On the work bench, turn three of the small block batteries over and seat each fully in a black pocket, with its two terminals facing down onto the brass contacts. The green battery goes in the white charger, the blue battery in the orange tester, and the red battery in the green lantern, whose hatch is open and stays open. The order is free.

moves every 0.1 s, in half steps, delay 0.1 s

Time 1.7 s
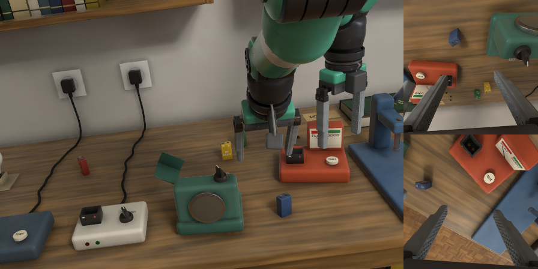C526 R552599432499600501586501551080e577487407 L513598423498588548400500495080e517509343

hold
R500504500504498499500 L503494501503496497500
R503512501512494498500 L503486503507488491500
R503524503522488496500 L508472505512474480500
R503532507533482496500 L511458506518462469500
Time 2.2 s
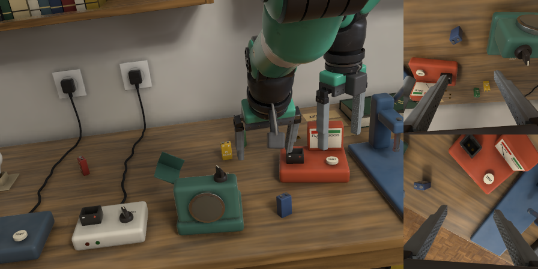C526 R552600432500600506585497553080e576488405 L514596423499586550401504490080e517508342

R499534513544478498500 L512440510525450458500
R495532519555476503464 L514424514529442448460
R488526520552476508500e543566421 L515420516529442446500
R487514516545478511500e570576415 L512428515524450450500
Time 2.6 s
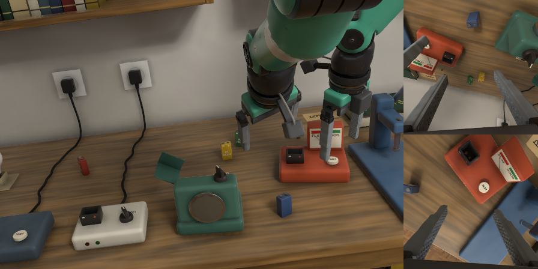C526 R552606434498595530578482560078e578495396 L516586425503578562412531465074e519506334

R489502515537482513500e573566427 L511438513522458457500
R491496514533484513500e556546446 L509444513519464461500
R489488515533484519500e555536453 L512440521521462453500
R485480517538480526500e561534453 L519434531521460443500
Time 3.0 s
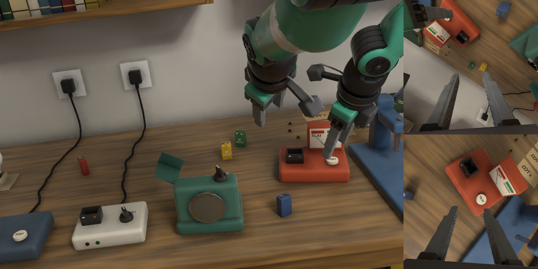C526 R550606437488587547573476563044e588503386 L517576427506570571431554452040e520504330

R485472512538478532500 L533454547515470439500
R486466503533476536500 L553490561506488442500
R493464488523474538500 L570516565500504444500
R503464473513472540500 L585524564495512442500
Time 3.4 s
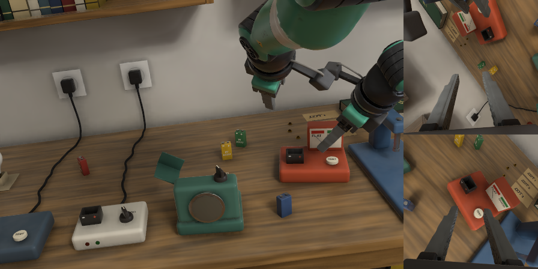C526 R548601438466573559570477568044e599508379 L524572436518563576458575449040e520506335

R510454464507470540500 L579510549495506438500
R510438464505468541500 L564488533494496434500
R499416468508464538500 L543476518494486440500
R484396474510462532500 L527472509495484448500
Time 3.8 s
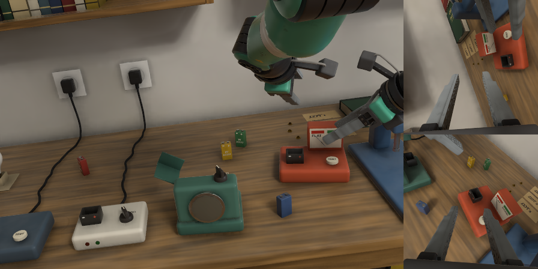C526 R549593433442561554561489578044e614511369 L535573442538555574484583446040e519509343

R477396473510460522500 L515478505497486465500
R478412470509460507500
R485428467508462493500
R490440468510464481500
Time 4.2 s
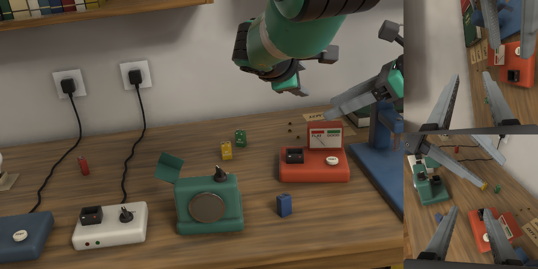C526 R545578428427554543544489589044e620511361 L537570442542550576500583445040e520509343

R498446473511468474500
R502450482515474471500
R505456492515480473500
R506462498515488477500
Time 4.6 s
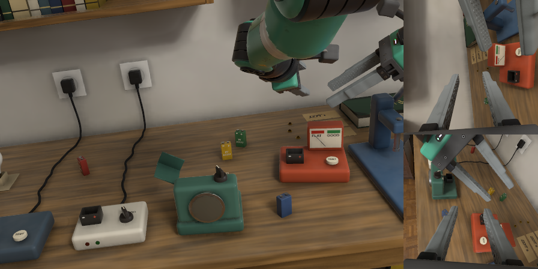C526 R545569425430562535526476594044e623510357 L537570442542550576501583445040e520509343

R504474500511492485500
R503484501507496491500
hold
hold
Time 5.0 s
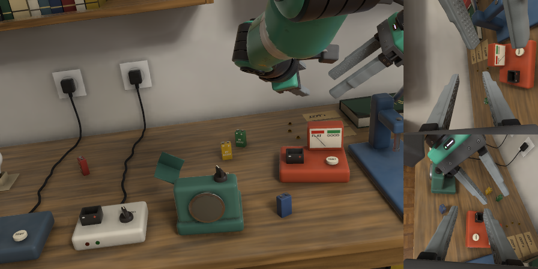C526 R545567425433564536522471593044e624510357 L537570442542550576501583445040e520509343

hold
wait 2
R500506500 L500506500
R500518500e500518500 L500518500e500518500
R500534500e500536500 L500536500e500536500
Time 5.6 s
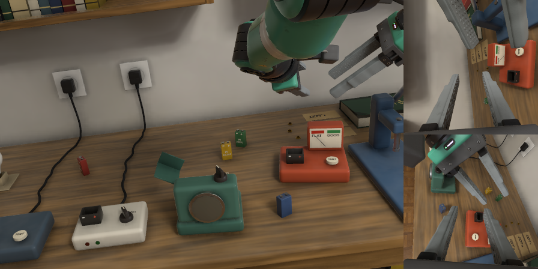C526 R545568425433565536522471593044e624510357 L537571442542550576501583445040e520509344

R500552500e500552500 L500552500e501552502
R500566500e499558503 L500566500e500558504
R500568500e499558503 L500566500e500560504
R500564500e499558503 L500566500e500558504
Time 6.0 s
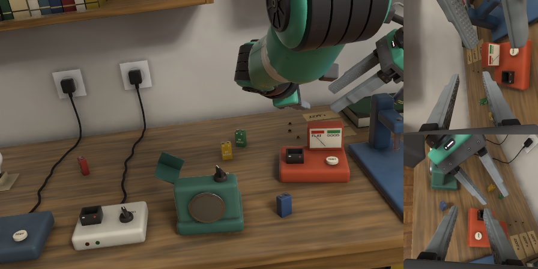C526 R545577425433565536522471593044e623519357 L537580442542550576501583445040e520518344

R500558500e500556500 L500558500e500558500
R500556500e500556500 L500556500e500556500
R500556500e500556500 L500556500e500556500
R500554500e500556500 L500556500e500556500
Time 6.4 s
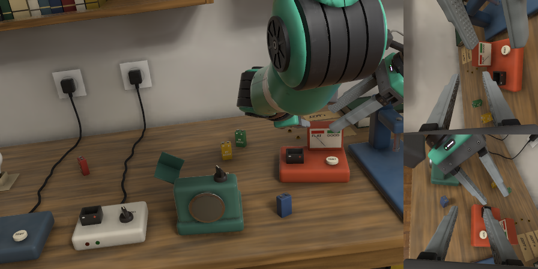C526 R545586425433565536522471593044e623528357 L537589442542550576501583445040e520526344

R500550500e502556499 L500550500e501556497
R500538500e503552497 L500536500e502550493
hold
hold
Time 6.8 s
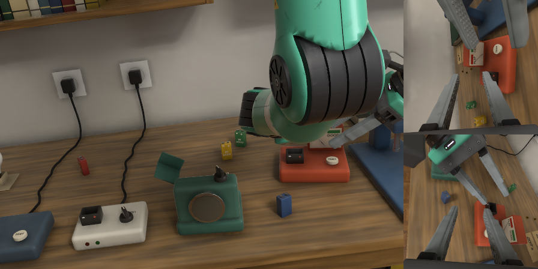C526 R545593425433565536522471593044e624536357 L537596442542550576501583445040e520534343

hold
hold
hold
L500502500 B504502500
B513507501
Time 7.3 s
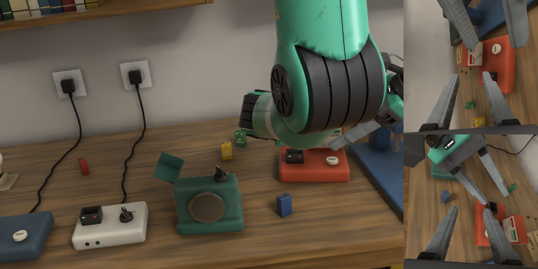C526 R545593425433565536522471593044e623536357 L537596443542550576501583445040e519535344

B525513503
B535519504
B544523505
B550526505
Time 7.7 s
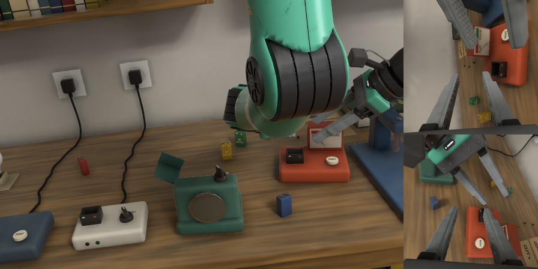C526 R536593438432565535521471593044e616536371 L528596456541550576501583445040e512535357

B555529505
B557530506
B557530506
B554529506
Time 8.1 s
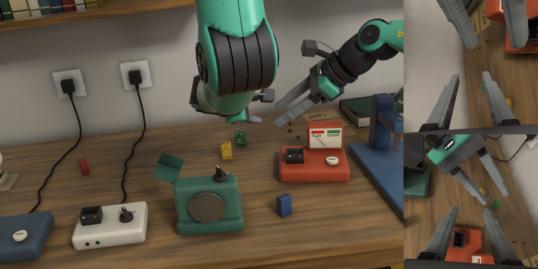C526 R521593461432564534520471594044e602536396 L512596479540550577502583445040e498535379

B550526505
B543522504
B535518503
B524513503
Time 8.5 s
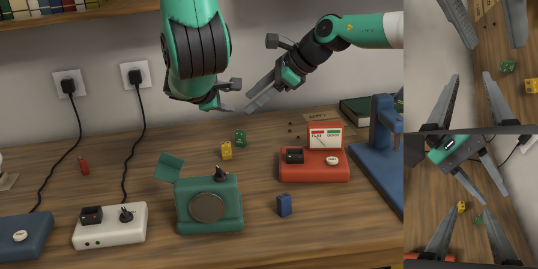C526 R509593480431565533518471594044e590536415 L500596497539550578503583445040e487535397

B513507502
hold
hold
hold
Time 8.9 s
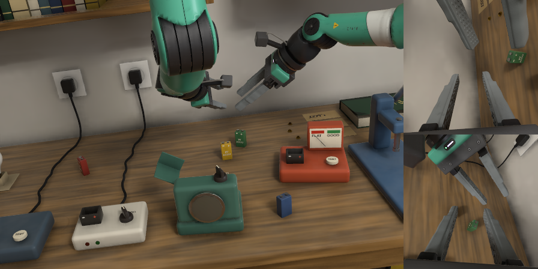C526 R507593482431565533518471594044e588536418 L498596500539550578503583445040e485535400

hold
hold
R504514507494506500500 L503498503499498492500
R510528516485512499500 L508494504499494484500
R523548530472522497500 L513488508496490470500
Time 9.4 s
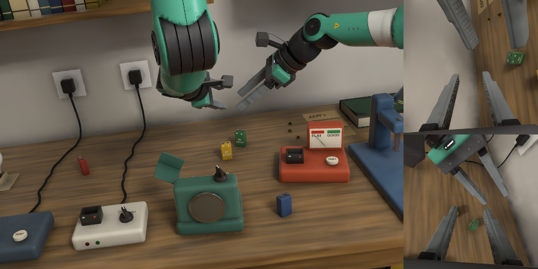C526 R507594483432565533519472594044e587536419 L498596500539549578505583445040e485535400

R533562542462530494500 L518484511494486458500
R544572549457534491500 L522480514492486450500
R544574549456534489500 L522480516491484448500
R530564540467526490500 L519482513493486454500
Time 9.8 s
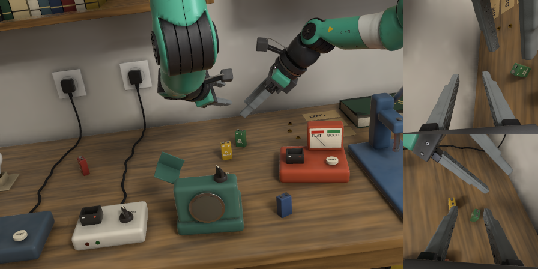C526 R512603489438573529533490594044e582537425 L501593502544543579527578443040e484535402

R513548527478518492500 L514486510494490464500
R503530514 L508492506496494476500
R500514506
hold
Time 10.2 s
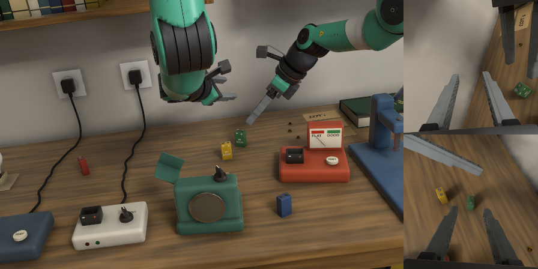C526 R514611493444579526542500591044e578537430 L503591503547537580544569443040e484536403

hold
hold
R485518505
R472536510
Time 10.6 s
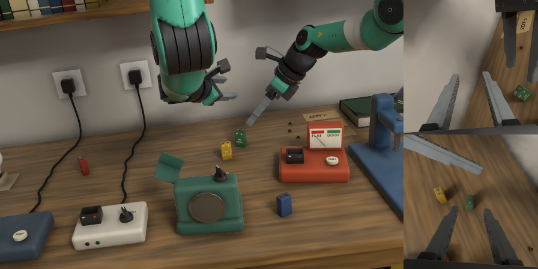C526 R514612494444579526542500591044e578537431 L503591503547536580545569443040e484536403

R461550515
R461552517
R467546515
R476536510501500497460
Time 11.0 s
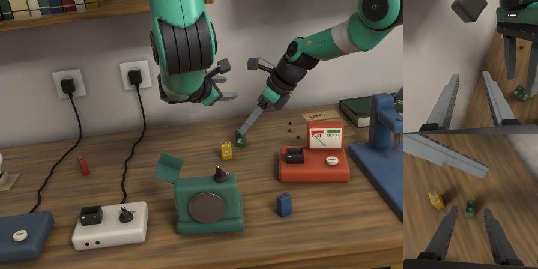C526 R508619496444579526542500591044e572536439 L503591503547536580545569443040e484536403

R485524507501500497460
R492514503500500500460
R496506501500500500463
R498502501
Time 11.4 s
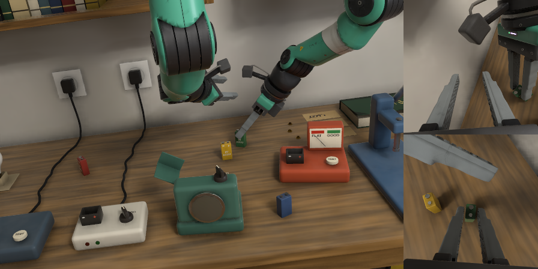C526 R506622497444579526542500591016e569535443 L503591503547536580545569443040e484536403

hold
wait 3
R500492500 L497506484501504510500
R500482500498502501500 L495516466501506521500
R504464501492508503500 L502528436498512532500
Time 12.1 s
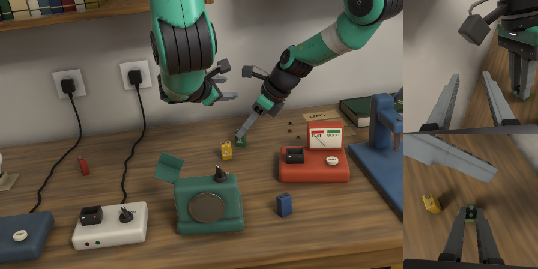C526 R506622497444579526542500591016e569535442 L503592502547537580543570443040e484535402

R515454501483516506500 L514536415494516534500
R532460502460536513500 L552534415489524512500
R547474501437556521500 L591526432485530486500
R556484502423570528500 L614512468484534470500
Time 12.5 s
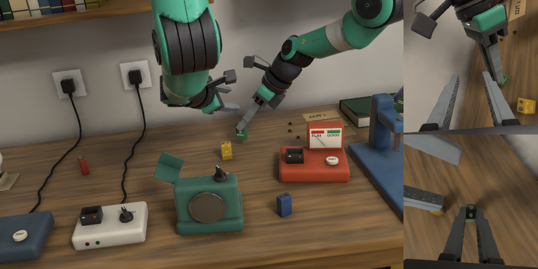C526 R509616497444580522552513584016e573536439 L506597490549546574528572437040e485534395

R556486502414576533500 L615502497486532465500
R554484503413578536500 L594500515490524472500
R553478506412578538500 L568502520494514481500
R555470507412576540500 L540504514
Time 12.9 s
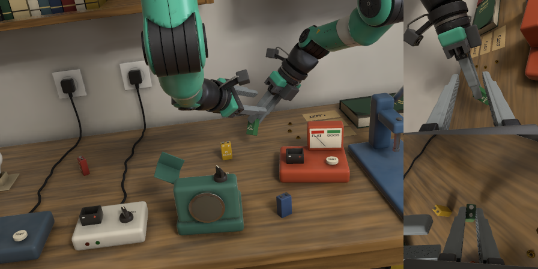C526 R519613498435576509573558535016e575536442 L524598490568540562529562427040e480536403

R558466508410576541500
R565464506410574541500
R570466506412572538500
R569468504415568535500
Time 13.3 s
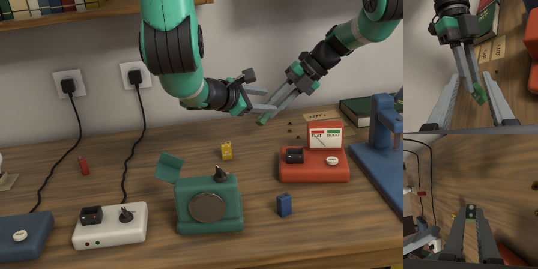C526 R527609498424565505563575480016e579535446 L527598491569540561529561427040e480536405

R565472504424560530500
R553476506437548525500
R540482506454536520500
R524488502470522512500
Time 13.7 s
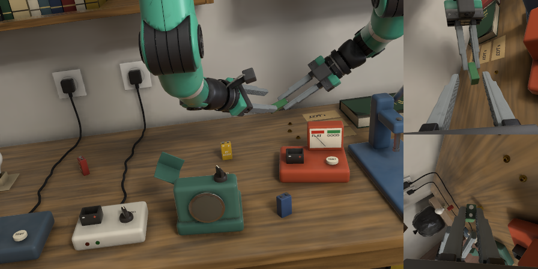C526 R537604499416554507537566435016e583534448 L527598491569540561529561427040e480536405

hold
R504498501
hold
hold
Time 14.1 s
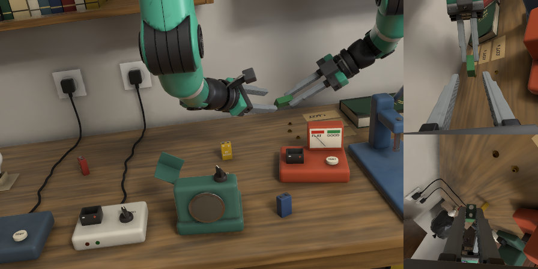C526 R539603499414551508529561426016e584534449 L527598491569540561529561427040e480536405

hold
L511512513498502501500
L523522526
L533526535
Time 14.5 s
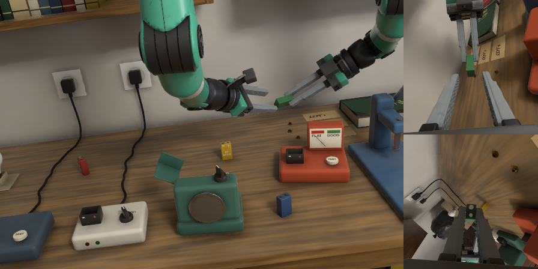C526 R539603500414551508530561426016e584534449 L529600493569540560529561426040e479537408

L537526536500502500500
L533520529
L524516521
L515510512
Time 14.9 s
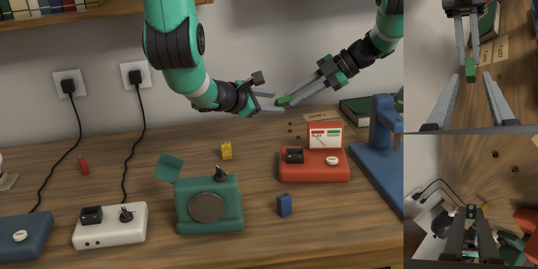C526 R539603500414551508530561426016e584534449 L533603497570540560528561426040e480537416

hold
hold
L501500502500500500460
hold
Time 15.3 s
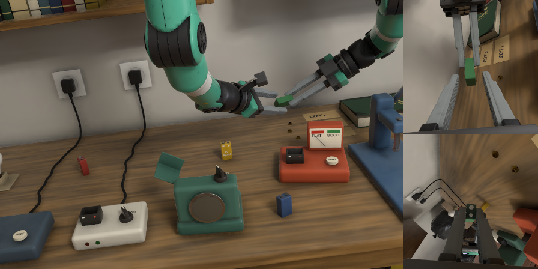C526 R539603499414551508530561426016e584534449 L534604498570540560528561426040e480537418

L501500502
hold
hold
hold
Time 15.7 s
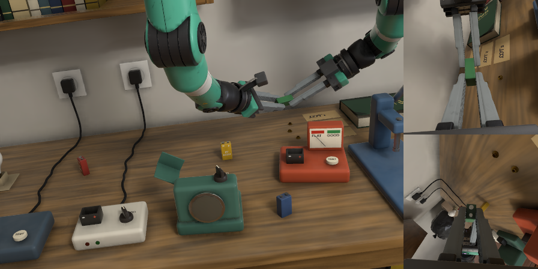C526 R539603500414551508530561426016e584534449 L534604498570540560528561426016e480537418

hold
hold
R500500500501500502520
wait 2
R500500500500500500500
hold
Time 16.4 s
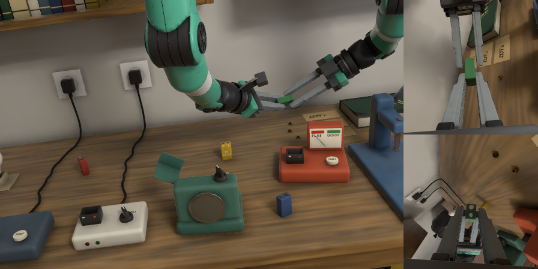C526 R539603500414550508529561426036e584534449 L534604498570540560528561426016e480537418

hold
R508496499 L495500497
R520488497 L483500493
R521482487497498497500 L461502486501500504500
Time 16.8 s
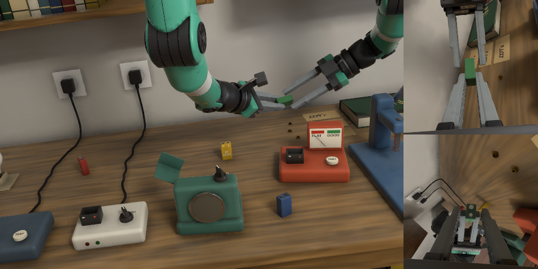C526 R540603499414551508529561426036e585534449 L533604498570540559528561426016e480537418

R507484470491494491500 L434504480506498513500
R476492447484488482500 L406506472511496528500
R442506422477486474500 L382506463515492546500
R423514401474484467508 L365502457518490559500
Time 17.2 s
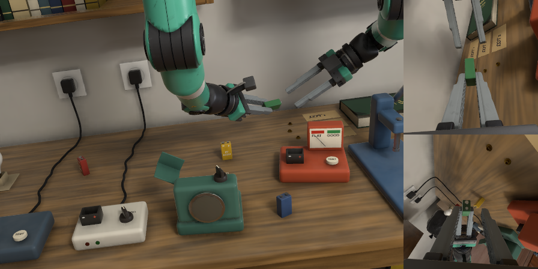C526 R538601493418558500537553424036e582536442 L521604494564545562522567429016e481537409

R420518388477488461500 L355498451517486570500
R432520377480490460500 L352492448514484573500
R449522372486494458500 L351486446509484577500
R468524367490498457500 L352482442501484578500
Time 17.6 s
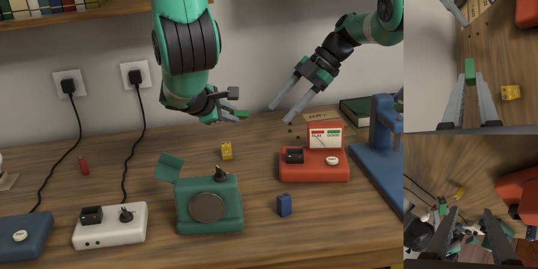C526 R527605474433573487552534421044e580537428 L498604486540559570499577436016e488533394

R487524365494504458500 L353480438494484578500
R500520363494508464500 L353480431487482576500
R510512360493510473500 L353484425480482574500
R514504358487512481500 L353490420475482570500
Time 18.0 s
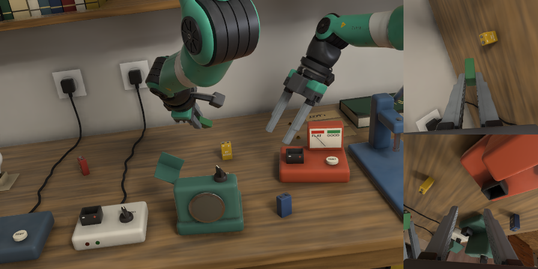C526 R525608453450585486555520419044e588536415 L476601476507572569474568431016e501528388

R514498358481514487500 L355496414467482564500
R514496367476516491500 L358502404461478555500
R512500378475516494500 L361502395458474546500
R507506403478512497500 L368500384456468538500
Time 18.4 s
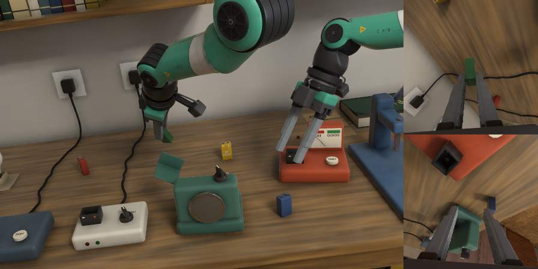C526 R528608430454587481549506413044e602532412 L452601460473582551465541416016e511526393

R501516428483508499500 L375496373455462530500
R496516455487504500500 L387492363456458525500
R496512476 L400490352458452518500
L416492351461452515500
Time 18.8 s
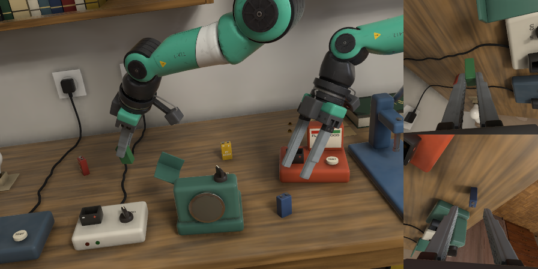C526 R527610423454586477546501411044e606532416 L436600442456585528479520404016e517527405

L435494355464452512500
R499502498500500500500 L454504376471460508500
L471516406479468505500
L483520438486480503500
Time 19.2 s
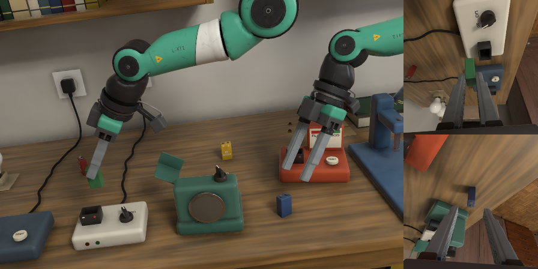C526 R527610422454586476546500411044e606532416 L428600423448585502501503400016e517528415

R500500500 L491516467
L495508485496496501500
hold
hold
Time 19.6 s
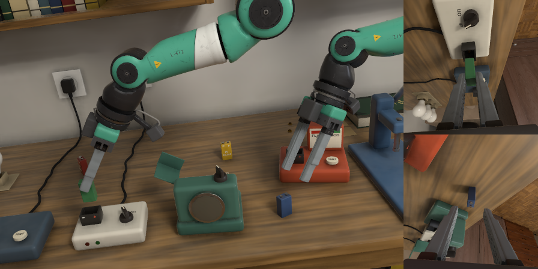C526 R527610422454586476546500411044e606532416 L426602418447585497505500400016e516529416

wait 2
L499504503
L494508502
L492512503
L492512501
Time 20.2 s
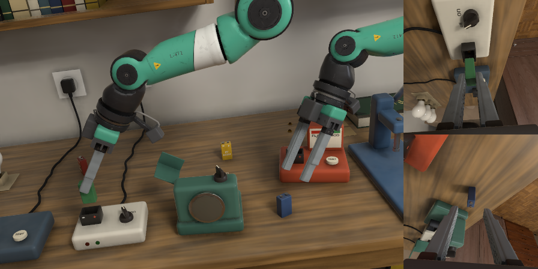C526 R527610422454586476546500411044e606532416 L426603419447585497505500400016e515529416

L492514501
L494514500
L496514501
L498514501
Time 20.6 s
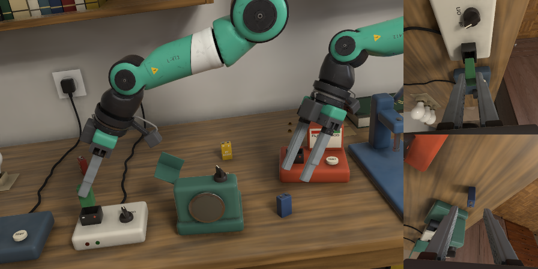C526 R527610422454586476546500411044e606532416 L425606419447585497505500400016e514530416

L498516501
L498516501
L500516500
L500516500
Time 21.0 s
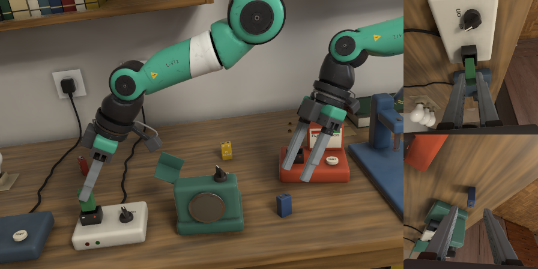C526 R527610422454586476546500411044e606532416 L425608419447585497505500400016e512530416

L500516500
L500516500
L500516500
L500514500
